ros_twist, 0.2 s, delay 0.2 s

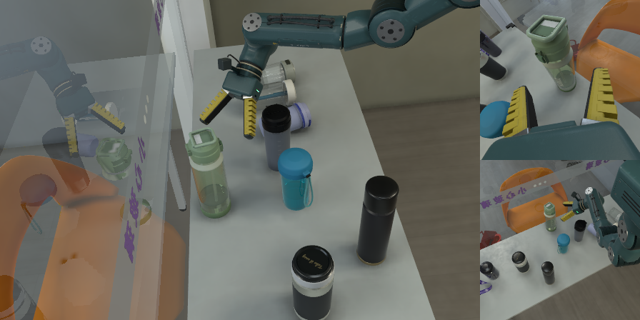R 487 -16 940, 46 68 -57, 83 -56 0, 92. Camera 423 845 1705, 3 -70 -71, -99 5 -9

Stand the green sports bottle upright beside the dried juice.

twist: {linear: {x: 0.065, y: 0.096, z: -0.080}, angular: {x: 0.00, y: 0.00, z: 0.00}}
gripper: {position: 0.092}
